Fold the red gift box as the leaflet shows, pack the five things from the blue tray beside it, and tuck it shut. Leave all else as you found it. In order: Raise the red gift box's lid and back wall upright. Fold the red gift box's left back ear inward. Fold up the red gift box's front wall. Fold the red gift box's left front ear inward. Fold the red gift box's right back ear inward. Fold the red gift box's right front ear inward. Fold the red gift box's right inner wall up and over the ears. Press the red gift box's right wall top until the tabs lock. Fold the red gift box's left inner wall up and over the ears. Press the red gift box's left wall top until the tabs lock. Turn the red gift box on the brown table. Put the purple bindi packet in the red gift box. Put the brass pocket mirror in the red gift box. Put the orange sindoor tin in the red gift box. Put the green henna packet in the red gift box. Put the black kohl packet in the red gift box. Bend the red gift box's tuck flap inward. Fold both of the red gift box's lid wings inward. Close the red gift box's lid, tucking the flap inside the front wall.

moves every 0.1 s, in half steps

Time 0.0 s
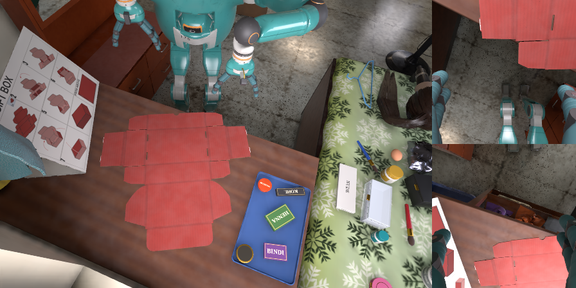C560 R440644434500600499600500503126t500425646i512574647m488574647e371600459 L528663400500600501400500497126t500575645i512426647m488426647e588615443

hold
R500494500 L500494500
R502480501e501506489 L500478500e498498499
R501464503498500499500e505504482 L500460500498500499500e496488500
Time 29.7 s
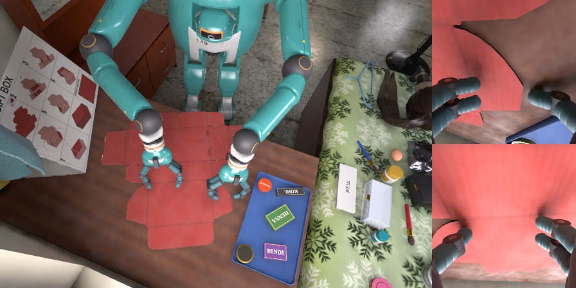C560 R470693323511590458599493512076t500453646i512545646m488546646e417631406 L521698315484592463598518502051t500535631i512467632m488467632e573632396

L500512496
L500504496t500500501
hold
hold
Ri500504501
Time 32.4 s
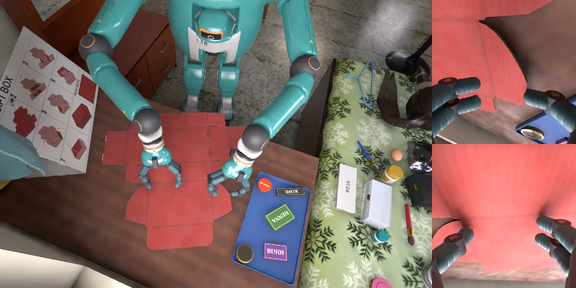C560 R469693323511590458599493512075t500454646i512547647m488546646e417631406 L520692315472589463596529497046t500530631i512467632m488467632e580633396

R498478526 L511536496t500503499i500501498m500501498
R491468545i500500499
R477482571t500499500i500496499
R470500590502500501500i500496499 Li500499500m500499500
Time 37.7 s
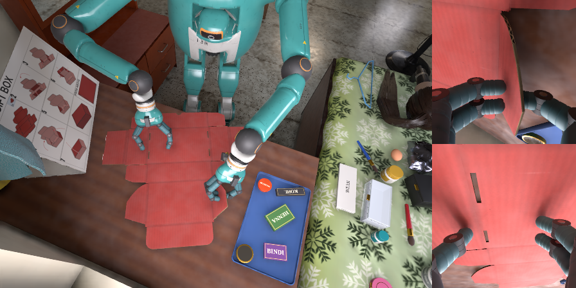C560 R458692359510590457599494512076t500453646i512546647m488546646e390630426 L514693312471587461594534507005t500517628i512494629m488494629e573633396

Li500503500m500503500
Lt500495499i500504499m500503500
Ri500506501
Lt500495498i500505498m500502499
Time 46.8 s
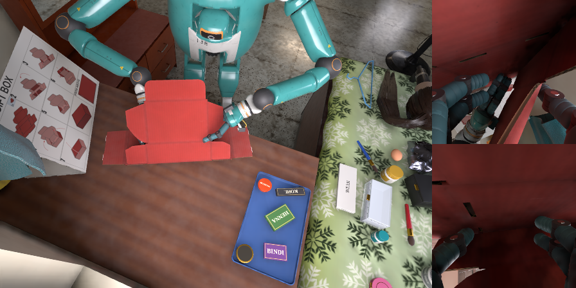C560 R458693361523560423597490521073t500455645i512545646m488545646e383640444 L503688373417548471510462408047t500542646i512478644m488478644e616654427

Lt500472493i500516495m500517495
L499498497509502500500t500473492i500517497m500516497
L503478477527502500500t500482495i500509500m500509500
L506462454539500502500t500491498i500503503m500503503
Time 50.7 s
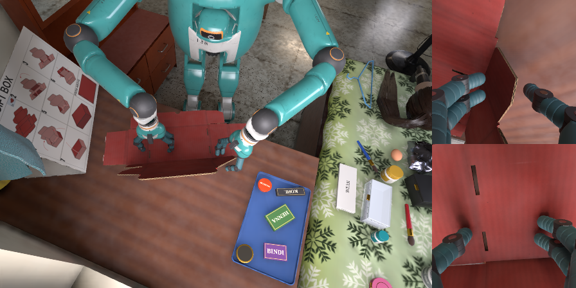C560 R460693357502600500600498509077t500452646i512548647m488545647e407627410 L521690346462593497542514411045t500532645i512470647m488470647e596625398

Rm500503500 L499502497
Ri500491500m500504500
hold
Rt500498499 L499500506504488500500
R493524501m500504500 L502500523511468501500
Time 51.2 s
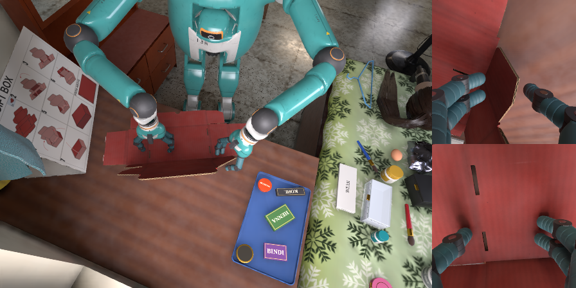C560 R460693357502600500600498509077t500452645i512547646m488545646e407627410 L521690346462593497545515412045t500532645i512470647m488470647e596625399

L502496530515458501500
Ri500491500 L498490526514462503500
Rt500499501i500490501 L494486520514468503500
Rm500505501 L493486519514470503500t500499500
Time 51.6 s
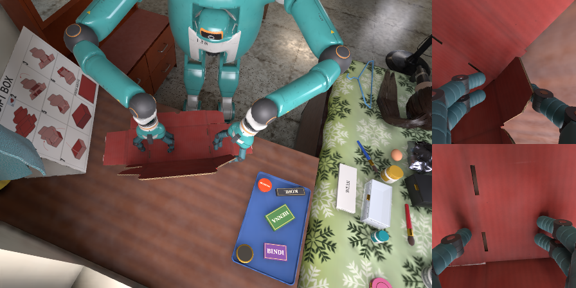C560 R460693357502600500600498509077t500452645i512547646m488545646e406627410 L521687352463593495568524431046t500532645i512470647m488470647e601625400

L488486519513470502500
R493524501t500499501 L486490520513470502500e501488498
L481492520513470502500e499490497
L479492519513472502500
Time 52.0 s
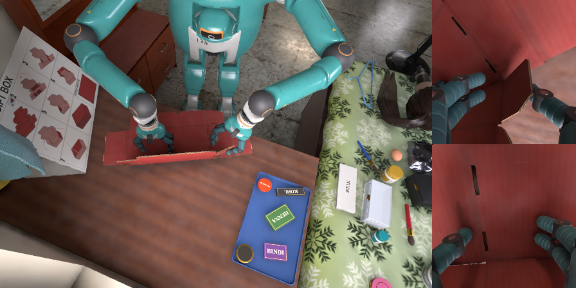C560 R460693357502600500600498509077t500452646i512547647m488546647e407627410 L518685357463593495581530450046t500533645i512470647m488470647e602623400

Rt500499500m500505500 L470494523514470503500t500498500
Ri500490500 L452494527514468503500
Rt500500501i500489500 L439498527511476501500
Rt500501500 L431506521504494500500
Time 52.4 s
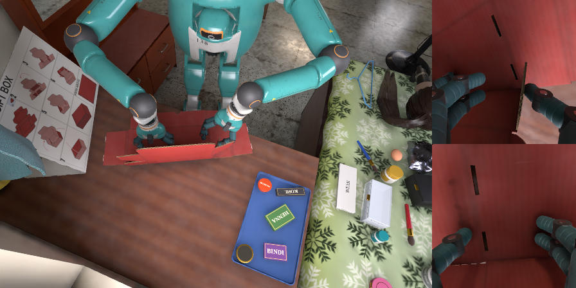C560 R460693357502600500600498509077t500452646i512546646m488546647e407627410 L509683363463593495589535471045t500532645i512470647m488470647e597624398

L433512508498508499500
L440516494492518498500t500498500
Ri500490501 L450520484489522499500
L461524476491522500500
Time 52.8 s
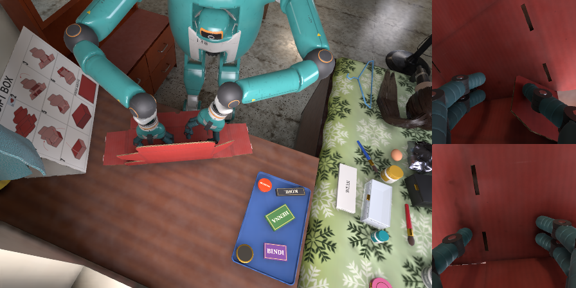C560 R460693357502600500600498509077t500452645i512546646m488547646e407627410 L496686363463593495586532460044t500531646i512470647m488470647e586626396

L473520477494516499500
L486510484
L502494492
Rm500503501 L515472497503494504500t500501500
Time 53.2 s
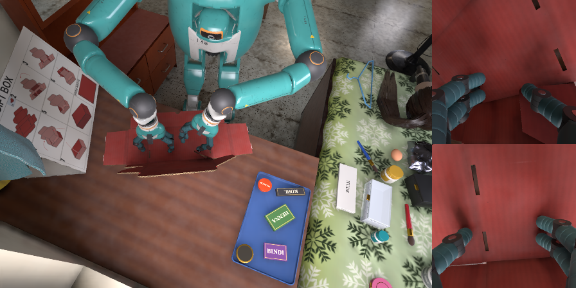C560 R460693357502600500600498509077t500453645i512546646m488547646e407627410 L493688360463593495583531453043t500530645i512470647m488470647e581627395

L530446499507486504500e538470499
L542426501509478505500e551458501
Rm500502501 L543424508511472505500t500501500
L534438522512466508500
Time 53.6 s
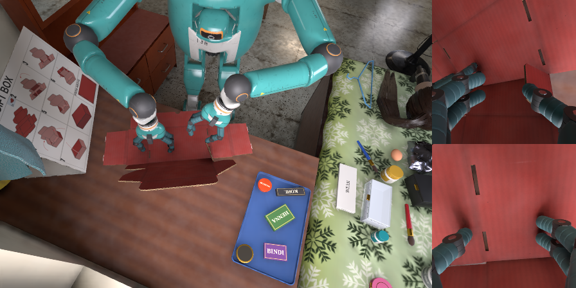C560 R460693357502600500600498509077t500452645i512546647m488547647e406627410 L501673361460592494588536469044t500531645i512470647m488470647e592619395

Rt500501501m500502500 L520466539511458510500
L505496556509448509500
L493514566509444509500
L490520569508442511500
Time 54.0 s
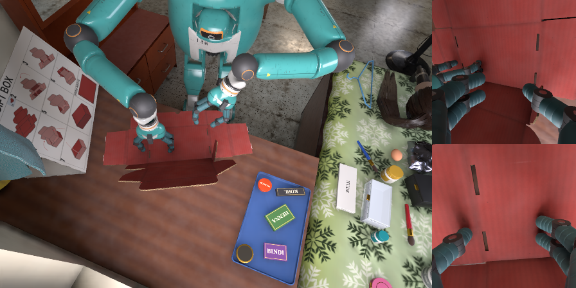C560 R460693357502600500600498509077t500452646i512546647m488547647e407627410 L503670372458589485590543504045t500531645i512470647m488470647e600620399

Rm500501500 L491520570508440511500
L491520570508440511500
Rt500502500 L490520569508440511500
L490520569508440511500
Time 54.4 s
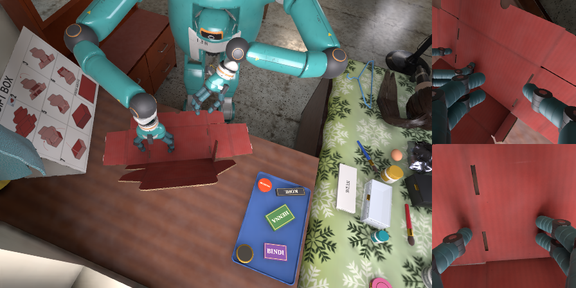C560 R460693357501600500600499509077t500452646i512546647m488547647e407627410 L501674388461587470575549544045t500531645i512470647m488470647e598629400

L484532566505444512500
L475552562502448510500
Ri500491500 L469570556498456508500e427582521
L473566540495468504500e442566522
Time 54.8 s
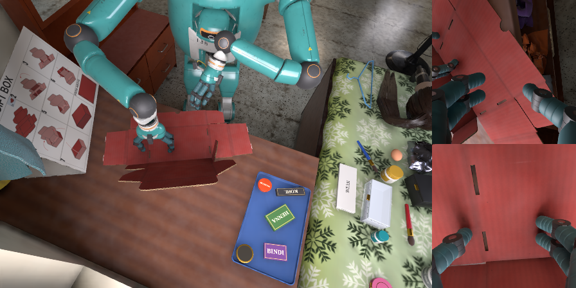C560 R460693357502600500600498509077t500452646i512546647m488547647e407627410 L497684402469585457550553569045t500531645i512470647m488470647e585645403

Rm500501500 L485538517496484503500
Rm500499500
hold
Ri500491501
Rt500503500
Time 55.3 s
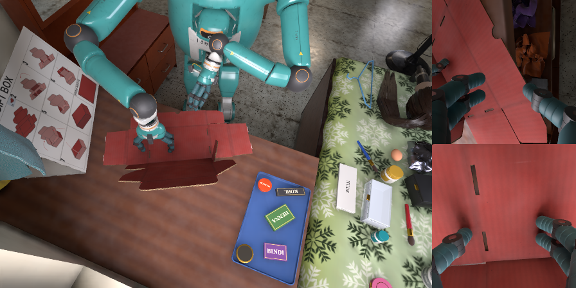C560 R460693357501600500600499509077t500452646i512546646m488547646e407627410 L495688404471584454544555571045t500531645i512470647m488470647e582650405

L496512500501502498500
L491530504505504496500
L489544504506504496500
L492548498504502497500
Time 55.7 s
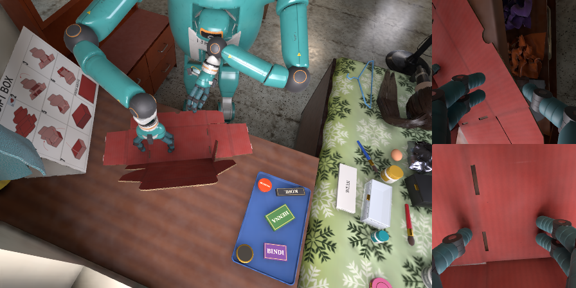C560 R460693357502600500600498509077t500452645i512546646m488547646e407627410 L494694405472585456546552572045t500531645i512470647m488470647e581652407

L497538483
Rt500503500m500498501 L501516462499502502500
L505496460e518480491
L504482475499500502500e508478488
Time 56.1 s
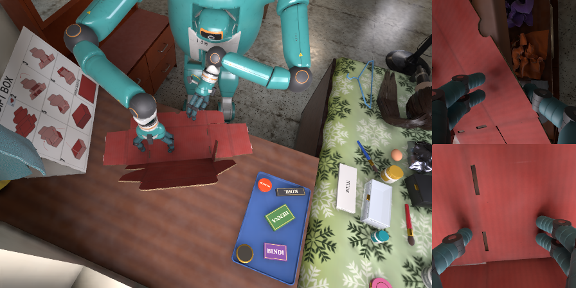C560 R460693357502600500600498509077t500452645i512546646m488547647e407627410 L494698400471585456547552571045t500532646i512470647m488470647e583651407

L503470486500498500500
Ri500491501 L504458484501496498500
L507450477506494496500t500497500
Rm500497500 L509450464510490494500t500495499
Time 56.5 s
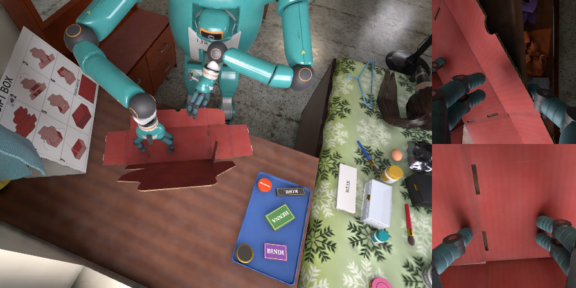C560 R460693357502600500600498508076t500453645i512546647m488547647e407627410 L495690397473586457545551573048t500535646i512470647m488470647e583647404

Rt500503501 L510454454513484491500
L512464446516480490500t500494499
L516476438518476491500t500494499
L516488434520472492500
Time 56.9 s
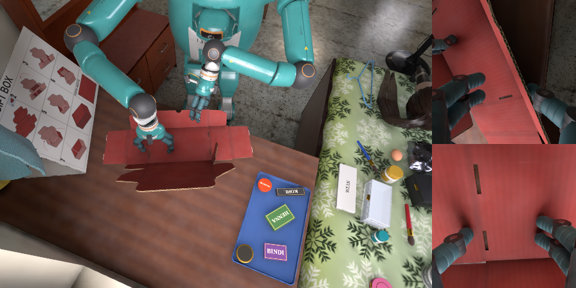C560 R459693357502600500600498507075t500454646i512546647m488545647e407627410 L498683386484592464537539584047t500534646i512470647m488470647e581641400

Rt500501500 L516500434520470492500t500493499e484480487
L515512436517470493500
L512522441516472495500
L511530452515474497500t500496500
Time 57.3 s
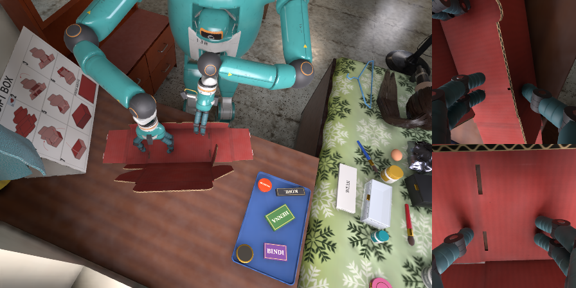C560 R459693357502600500600498507074t500454645i512545646m488545647e407627410 L501684374495597475519525595042t500529645i512470647m488470647e577639398

Rt500500501m500500501 L510526467511480496500t500498500
Ri500493501 L506518483
Rm500501500 Lt500501501
R493526505t500499500m500501500 L503506495t500501501
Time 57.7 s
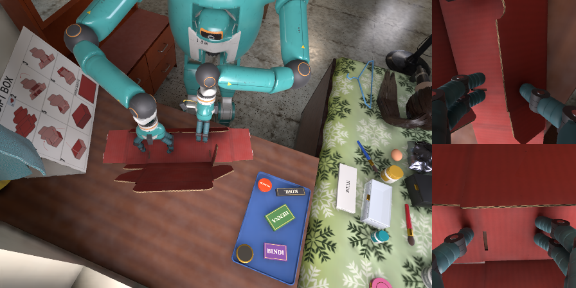C560 R460693357501600499600499507074t500454646i512545647m488545647e407627410 L502687371498598480511520597041t500528645i512470647m488470647e575639399

L501498507t500502501
Ri500494501m500502500 L500484531496502500500t500502501
Rt500499500 L499478551493506501500t500503500
L500484563493508501500t500503500
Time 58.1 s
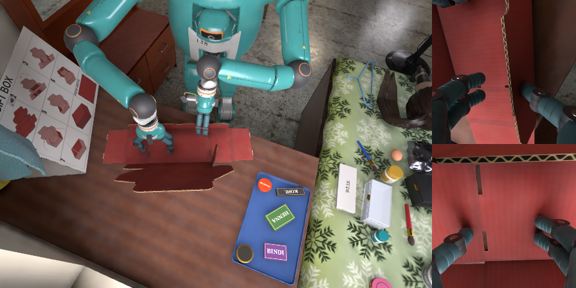C560 R460693357502600500600498507074t500454646i512545647m488545647e407627410 L502684377497597477513523596044t500530646i512470647m488470647e576640399

Ri500495501m500503500 L510500564496506500500e517510506
Rt500498500 L526516560500504500500e530504506
L539520547507506508500e562508516
L546516528517512524500
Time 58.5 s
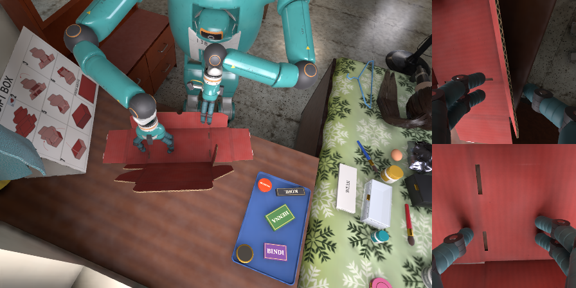C560 R459693357502600500600498507075t500454645i512545647m488546647e407627410 L507685390493597477516524596045t500532645i512470647m488470647e584641401

Ri500496501 L548514516523518539500
Rt500497500 L547514513523520543500
L534508508517516533500
L515504501508508515500
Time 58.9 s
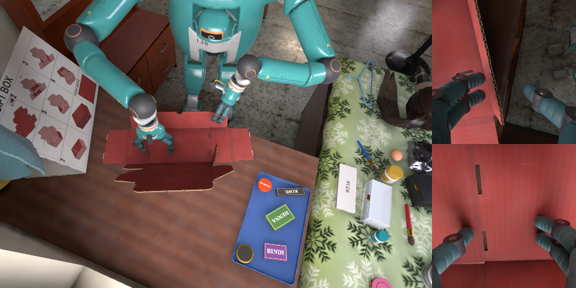C560 R460693357502600500600498507075t500453645i512545646m488546647e407627410 L516688394465593494523515596045t500532645i512470647m488470647e608645413

Ri500497501 L501502498503502504500
L499502497
Ri500497501
L505500487496514500500
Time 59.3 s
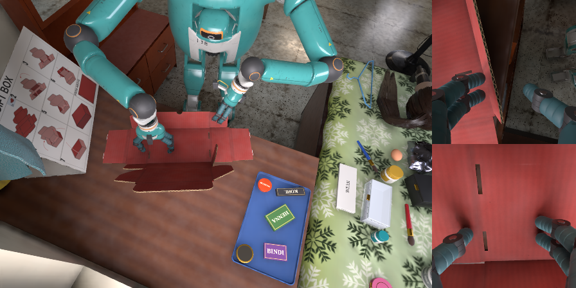C560 R460693357502600500600498508075t500453645i512545646m488547647e407627410 L516688393463593496524514596045t500532645i512470647m488470647e609645414

Ri500498501 L512498468489536499500
L511496461486546497500
Rt500497501 L504494466487540498500
Rm500500501 L498492472489534499500
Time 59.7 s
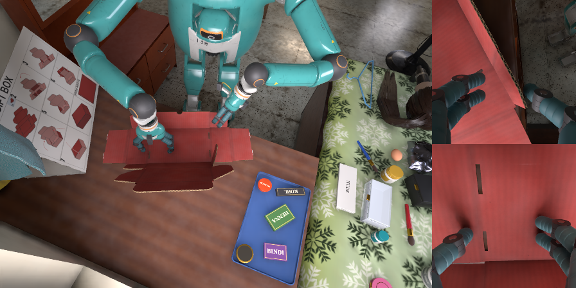C560 R459693357502600500600498508075t500454645i512545646m488547646e407627410 L518687387463593498550522584045t500532645i512470647m488470647e610641412

L496490473487530498500
L494492472487530498500
Ri500499501 L489496474487530498500t500499500
Rm500499500 L485498472487528500500
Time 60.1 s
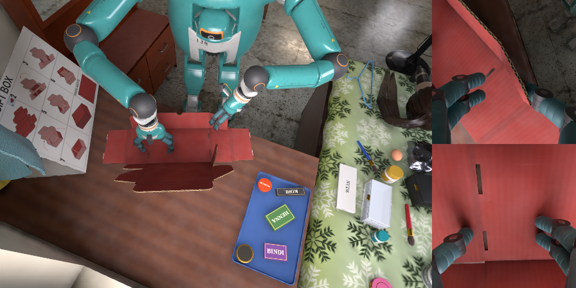C560 R459693357501600499600499508075t500454646i512545646m488547647e407627410 L517685382463593498568528568046t500533646i512470647m488470647e607638409

Rt500496500 L483498471487528500500
L476500468487530498500t500498500
Ri500500502 L460502459487534498500
L447506459491524500500
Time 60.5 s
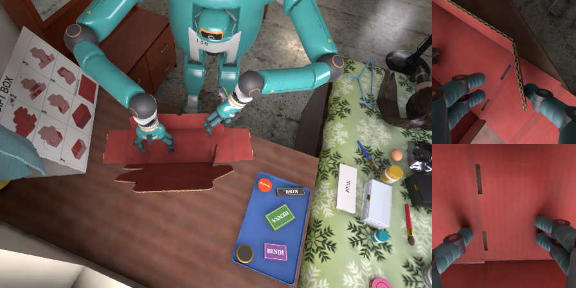C560 R460693357501600499600499508075t500453646i512545646m488546647e407627410 L513685376463593498580533551046t500532646i512470647m488470647e601636404

L437510466497506501500t500498500
L437514479504492500500
Ri500500501 L440516494506480501500
L447518507508476502500
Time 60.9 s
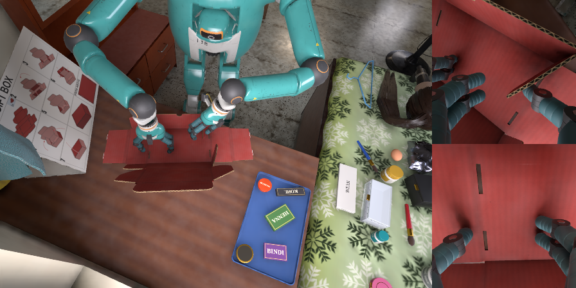C560 R459693357502600500600498508076t500453646i512545647m488546647e407627410 L498687370463593498580533550044t500531646i512470647m488470647e588638400

Ri500501501 L456518516508480502500
Rt500497500 L469516516506484501500
L484510510504490500500
L501494503503492499500t500508500i500492500m500492500
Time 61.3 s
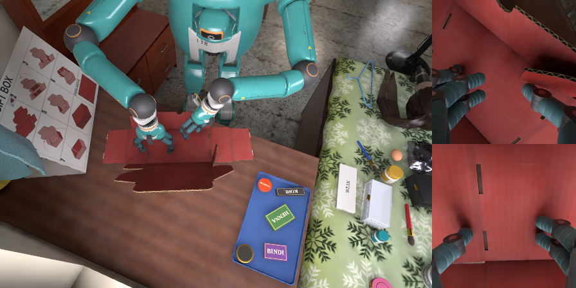C560 R459693357502600500600498508076t500453646i512545647m488546647e407627410 L491690373463593498573530561044t500531646i512470647m488470647e583641400

L515472497504490500500t500510499e514480494
Ri500501501 L527446491507484499500t500510499
L538424488511476496500t500507499
R495514506 L539418486513470497500t500510500i500494500m500494500
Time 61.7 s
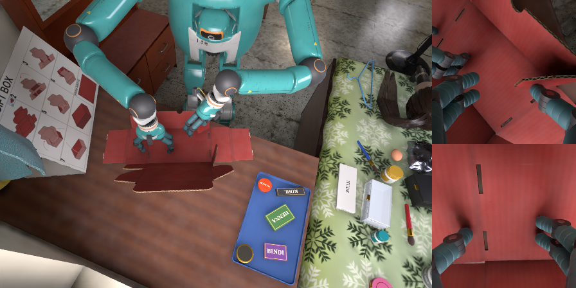C560 R459693357502600500600498508076t500453646i512545647m488546647e407627410 L497679372464593498565526571062t500541645i512462647m488462647e587635399

R494494508502500505500i500502501 L535430484513466500500t500505500
R490466511500498504500t500504498i500495497m500495497 L523454485518460505500t500501501
R487434509498492499500i500494496 L509486487522454509500
R473428513499478493500t500505497i500495495m500494493 L499508488523448512500
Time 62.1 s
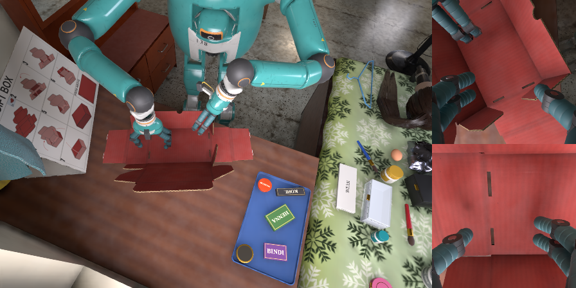C560 R457686358501600500600499510070t500455644i512542645m488542645e403623411 L502668369462593499540517590071t500545645i512457647m488457647e590632398

R457438518500462487500t500506494i500496494m500496494 L495516488524446514500t500499500
R448452518498452481500t500510490i500490488m500490488 L495516488520452513500
R446462513497448479500t500511487i500496493m500496493 L496514491517462511500
R450484497496446482500t500506491i500497493m500496493 L489514495510476507500
